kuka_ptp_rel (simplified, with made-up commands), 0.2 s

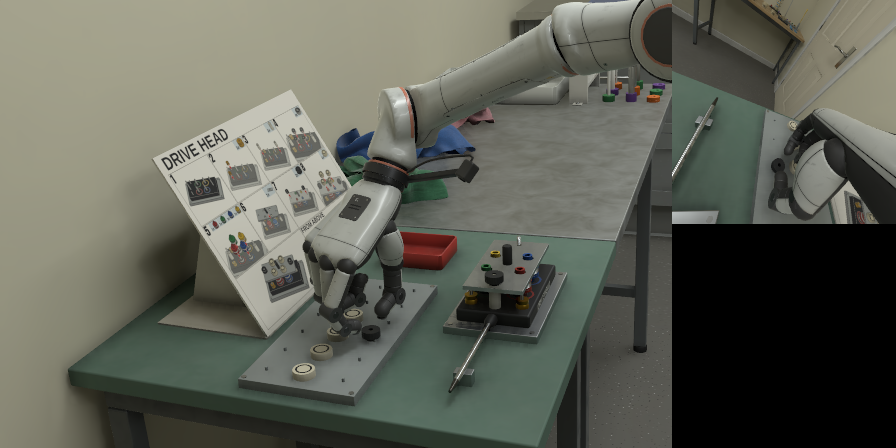R joints 36 25 90 16 82 -127, 589 -223 33, 0 -1 -100, 62 78 -1, 18, tips 24 38 155, 24 94 156, 9 62 105, -14 57 93, -31 55 84. Torso joints 357. Base. Camera 444 875 599, 15 -93 -35, -99 -12 -9

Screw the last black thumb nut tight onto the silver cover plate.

PTP_REL {A1 0.16, A2 0.62, A3 0.47, A4 0.63, A5 -0.11, A6 -1.46}
GRIP(18.1)
